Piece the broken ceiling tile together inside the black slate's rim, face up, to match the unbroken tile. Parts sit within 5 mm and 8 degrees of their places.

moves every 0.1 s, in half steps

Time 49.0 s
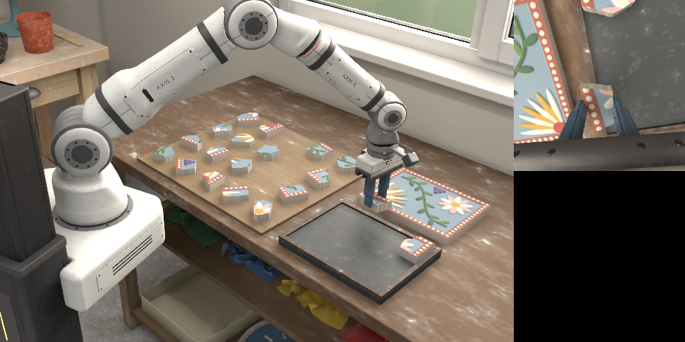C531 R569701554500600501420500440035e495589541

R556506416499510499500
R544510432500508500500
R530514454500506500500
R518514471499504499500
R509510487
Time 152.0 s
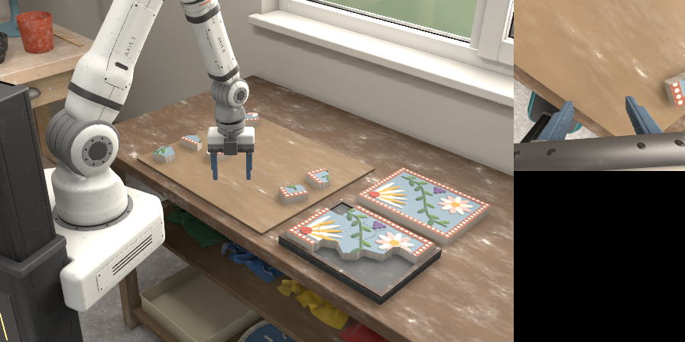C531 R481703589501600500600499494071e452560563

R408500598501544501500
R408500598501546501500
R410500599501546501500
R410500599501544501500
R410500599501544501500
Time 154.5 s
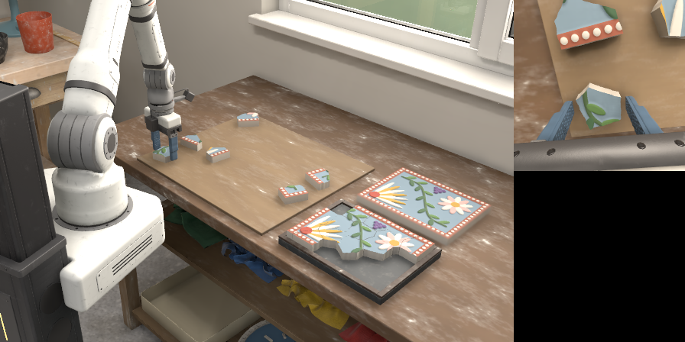C531 R436714638500600500566500425071e427573595

hold
hold
hold
hold
hold
R500492500
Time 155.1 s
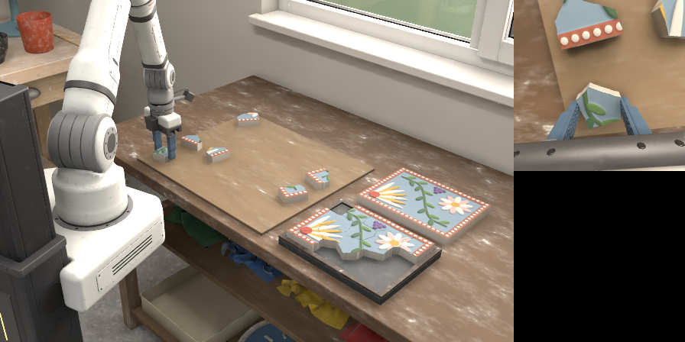C531 R436714638500600500566500425055e427573595

R500478500
R502464494500498500500
R508452488
R528450471500494500500
R559460443500490500500
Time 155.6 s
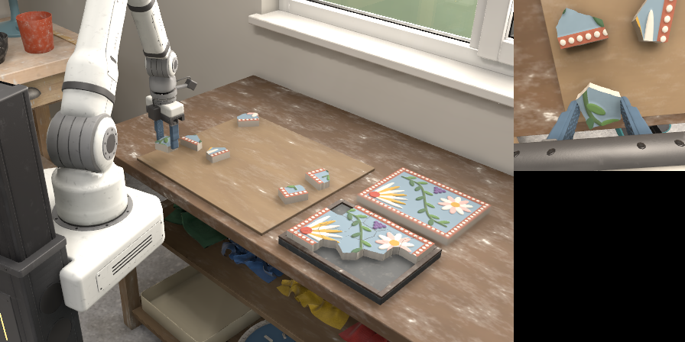C531 R440703634500600501569500427055e427566588

R582476420500486500500
R590490411500484500500
R588498410499482499500
R588500410499482499500
R588500410499484499500
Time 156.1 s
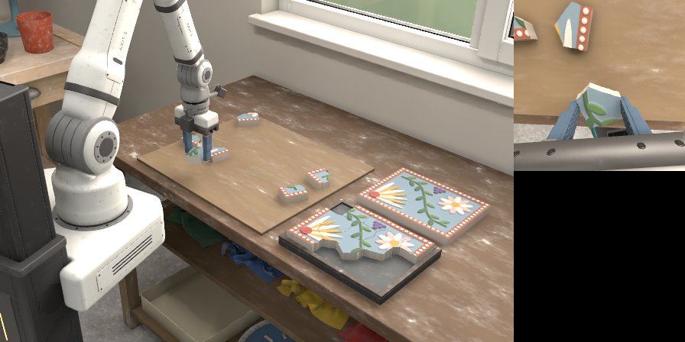C531 R461701613500600501578501437055e439561574

R589500408499484499500
R591500410499484499500
R591500410499484499500
R591500410499482499500
R590500411499482499500
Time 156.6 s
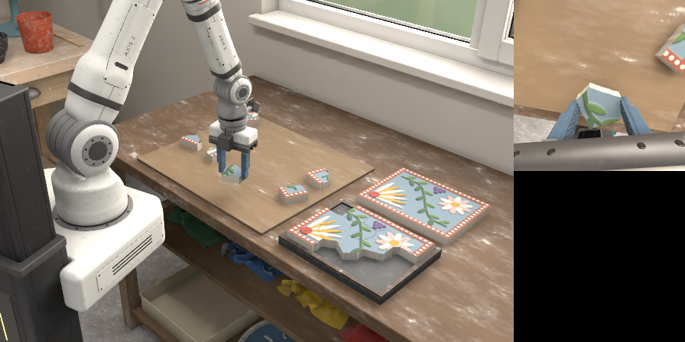C531 R487701586499600501587501451055e453560561

R590500411499484499500
R589500408499484499500
R589500408499484499500
R591500410499484499500
R591500410499482499500
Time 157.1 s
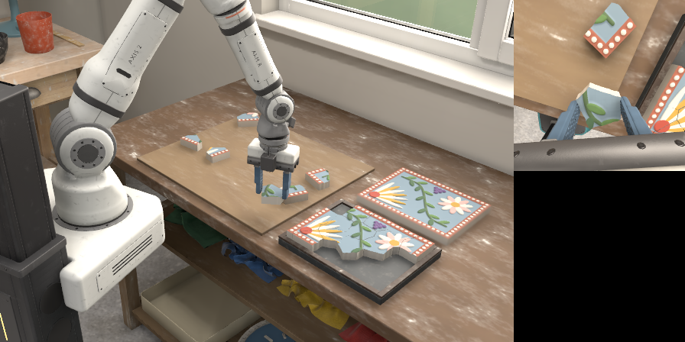C531 R510701562500600501594501465055e465562548

R591500410499482499500
R591500410499484499500
R591500410499484499500
R591500410499482499500
R591500410499482499500
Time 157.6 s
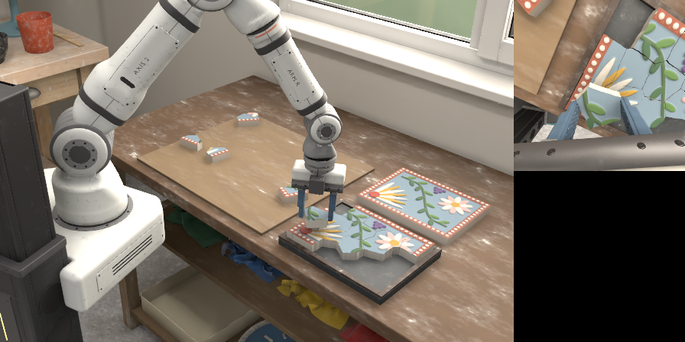C531 R531701541500600500598500478055e477568534

R591500410499484499500
R591502410499484499500
R583504419499484499500
R570508431501486499500
R552514447501490499500
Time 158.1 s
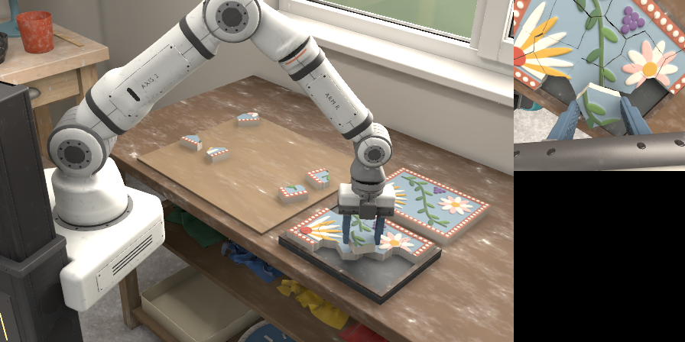C531 R555702517500600501600500494055e487578522

R533516465499494499500
R519514482
hold
hold
hold
hold
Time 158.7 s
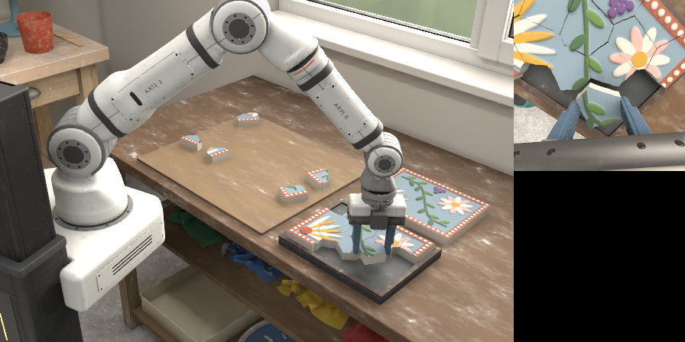C531 R558705514500600500600500496055e491582520

hold
R501502501
R503506500
R503508500
R500510500500498500500
R499510501
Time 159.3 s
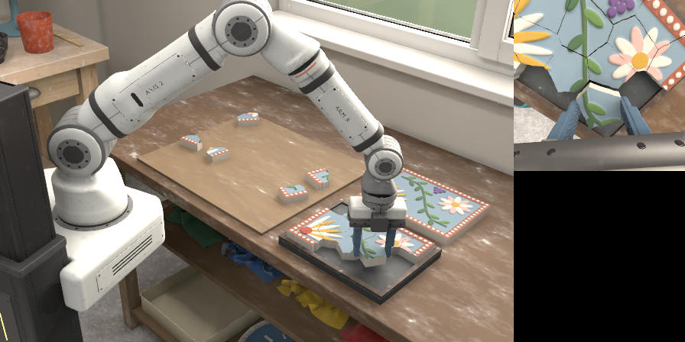C531 R559706514500600500600500496055e492583520

R499510501
R500510500
R500510500
R499510501
R499510501
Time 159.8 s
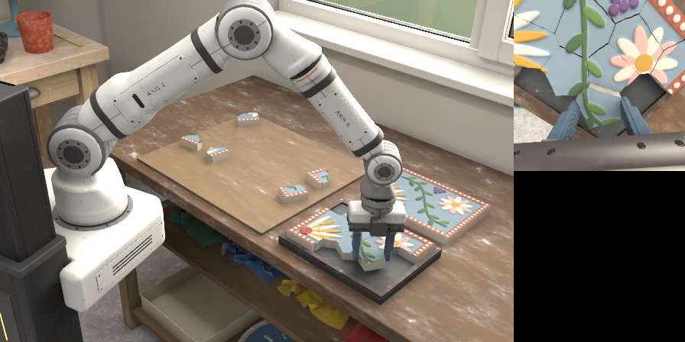C531 R558709514500600500600500496055e493585520

R499510501
R500510500
R500508500
hold
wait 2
R500500500500500500510
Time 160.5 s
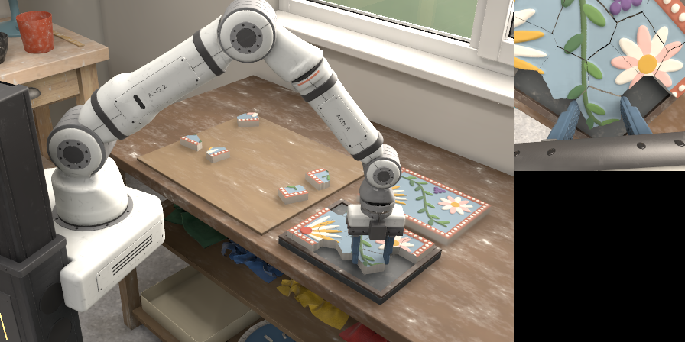C531 R558711514500600500600500496055e494586520

R500500500500500500505
hold
hold
R500492500
R500476500
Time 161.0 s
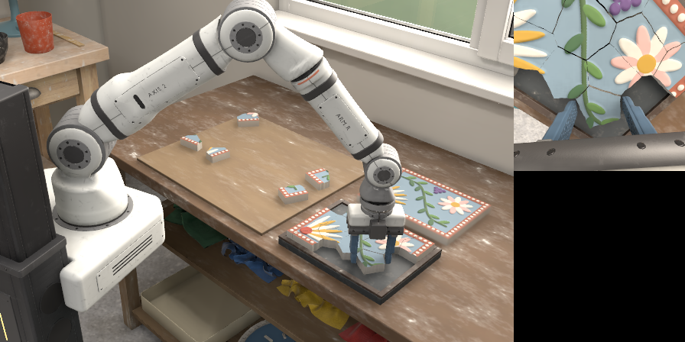C531 R559710514500600500600500496060e494586520

R495464509500506500500
R486460525500512500500
R472468553500524500503
R458480583500540500500
R448492601501548501500
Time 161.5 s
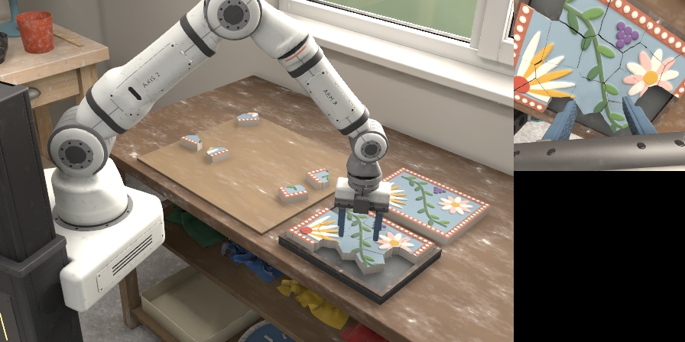C531 R552703528501600500596499474063e488578526

R444498608501552501500
R444500608501552501500
R445498607500552500500
R444500605500552500500
R445498607501552501500
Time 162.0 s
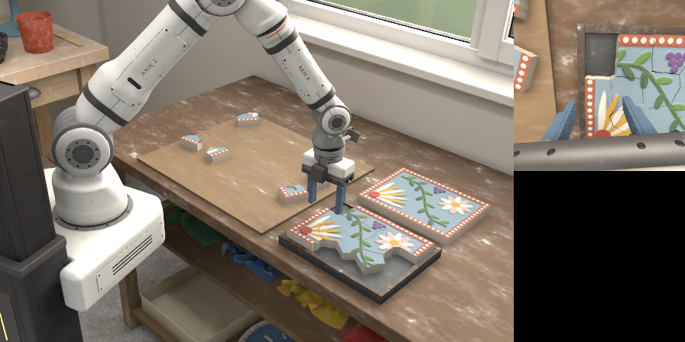C531 R537703556501600500573499432063e480572541

R444500608501552501500
R445502607501552501500
R449508597501548501500
R458516580501540501500
R469522558500528500500
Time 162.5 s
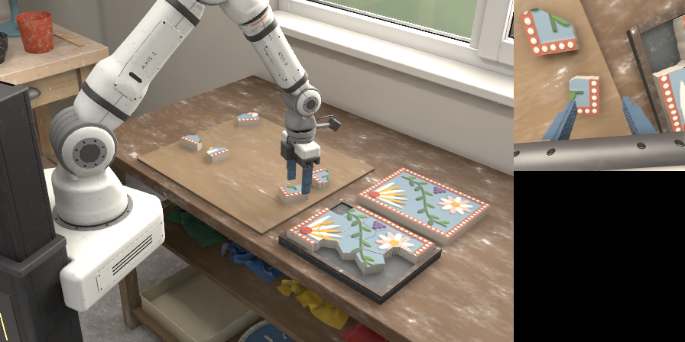C531 R524705581500600500539500408063e474571556

R481524537500518500500
R490518518503510500500
R498508506
hold
hold
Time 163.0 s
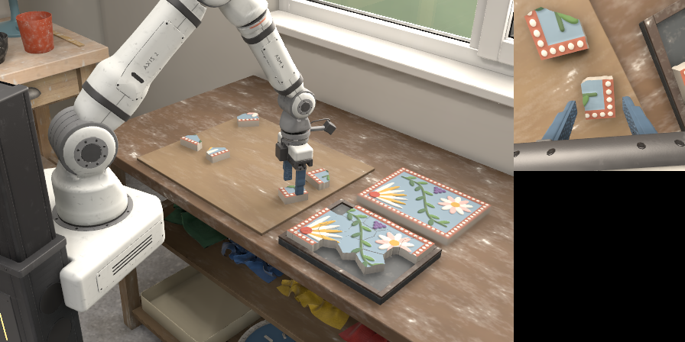C531 R522708585500600501533500406063e475573560

R500508500
R501516501
R501518501
R500514500
R500510500
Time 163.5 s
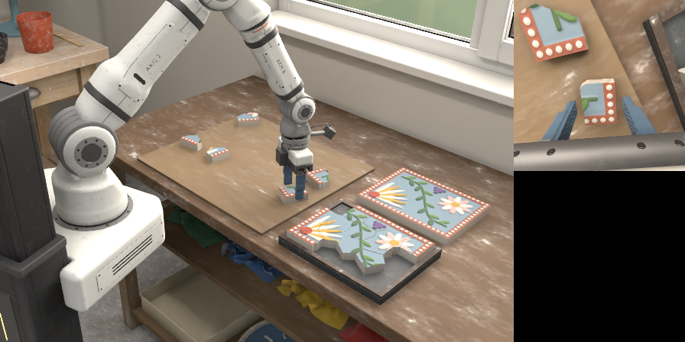C531 R522711585500600501534500406063e477575561

R500506500500500500472
hold
hold
hold
hold
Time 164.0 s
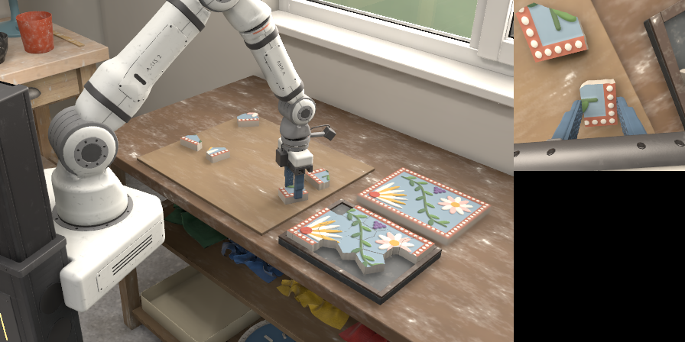C531 R522712585500600501534500406046e477576561

hold
R500498500
R500486500
R500472500
R503460497500510500500
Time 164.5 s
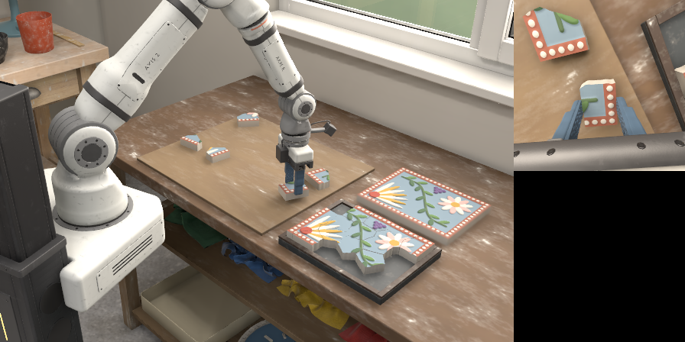C531 R522709585500600501534500406046e475574560

R507456493499524501500
R518462489500546500500
R523472483500566500500
R529482480500578500500
R530488478500580500500
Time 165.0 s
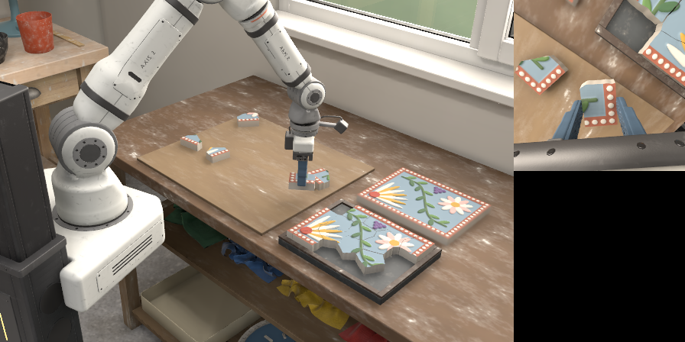C531 R527701582500600500487500401046e473571556

R529494480500580500500
R527496479500580500500
R527498479500580500500
R529498480500580500500
R529500480500580500500
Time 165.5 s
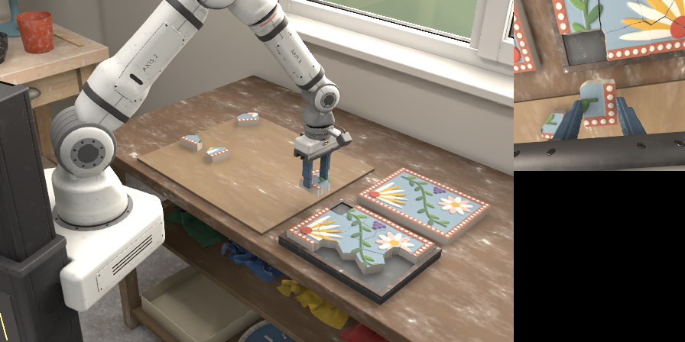C531 R535700576500600500424500436046e477572553

R529500480500578500500
R527500479500578500500
R529500480500580500500
R527502479500580500500
R530504478500580500500
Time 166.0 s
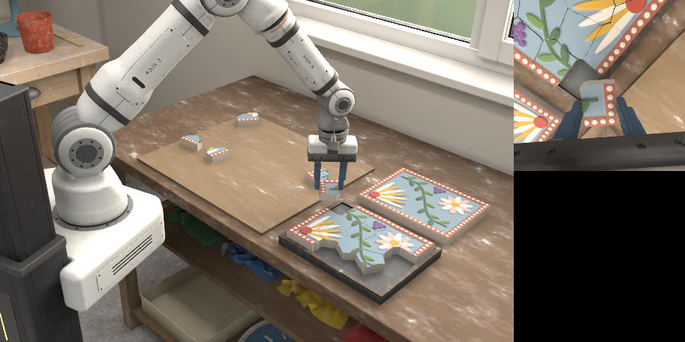C531 R543700570500600500401500511046e481575550

R529506480500580500500
R529506480500578500500
R522506482499568499500
R519506485499556499500
R514508491500540500500
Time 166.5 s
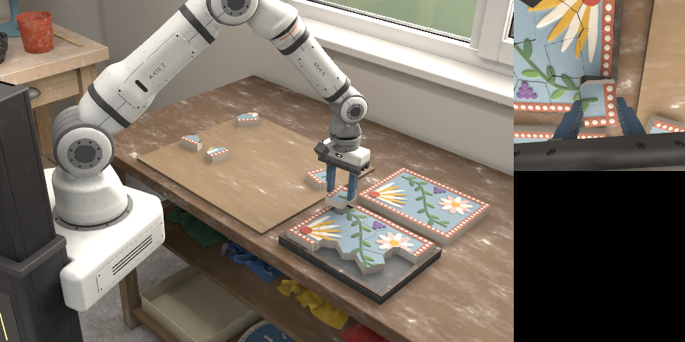C531 R549702566500600500423500564046e485578548

R509510492501526499500
R504506496501514499500
hold
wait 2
R500502500
R499506499499502501500
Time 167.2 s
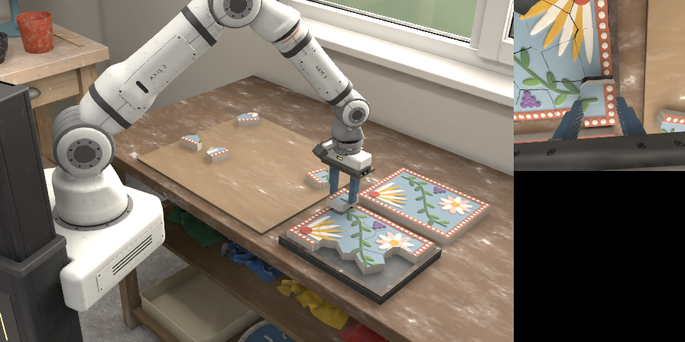C531 R550704565501600500432500573046e486580547

R499508499
R499508499500500500500
R499508499
R498510496
R501510496
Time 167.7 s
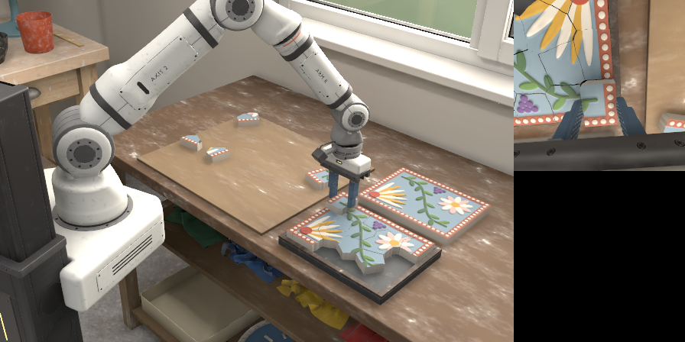C531 R550706564500600500432500573046e487581547

R500508497
R500508500
R500510500
R500508500
hold
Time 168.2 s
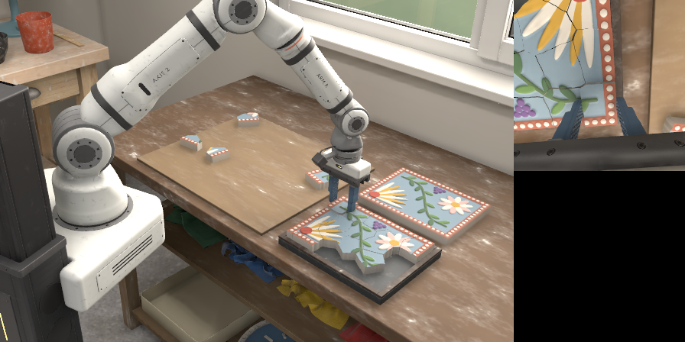C531 R550709564500600500432500573046e488582547

hold
hold
R500500500500500500510
R500500500500500500506
hold
hold
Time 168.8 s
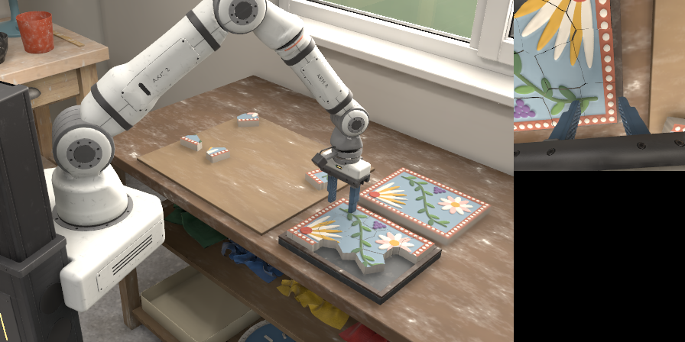C531 R550709564500600500432500573052e488582547

R500490500
R500474500
R494468513500490500500
R485474535500474500500
R471484565500452500535
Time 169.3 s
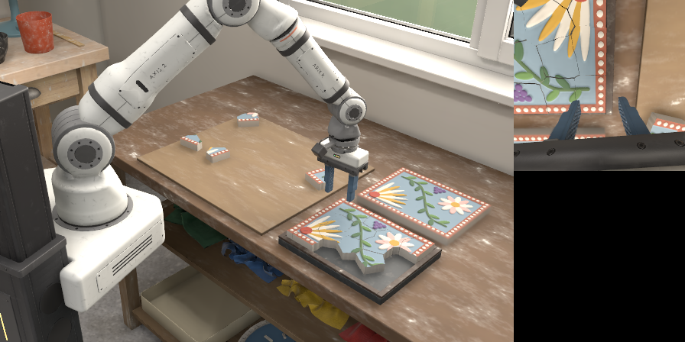C531 R548703569500600500423500564052e485579548

R459492595500432500500
R451496612500420500500
R450498616500416500500
R452500615500414500500
R450500616500414500500
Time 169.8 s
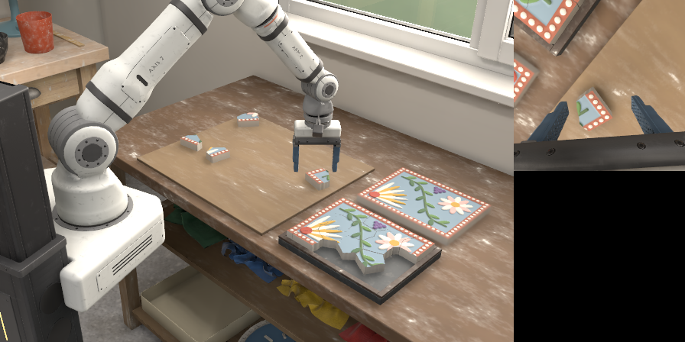C531 R535702598501600500400501494087e478579563

R450500616501416501500
R450500616501416501500
R452500615500414500500
R450500616500414500500
R450500616501416501500
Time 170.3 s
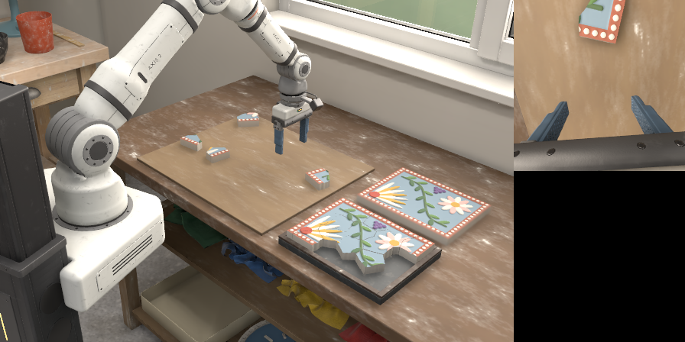C531 R522702630500600499434500425087e471583580

R452500615501416501500
R452500615501416501500
R450500616500416500500
R450500616500414500500
R452500615503414500500
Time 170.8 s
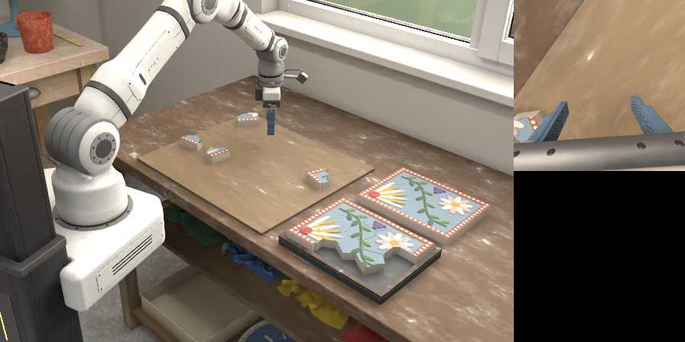C531 R510702658500600499499499400087e463593596

R452500615503416500500
R450502616500416500500
R454508606500422500500
R461516589501434501500
R473520564501450501500
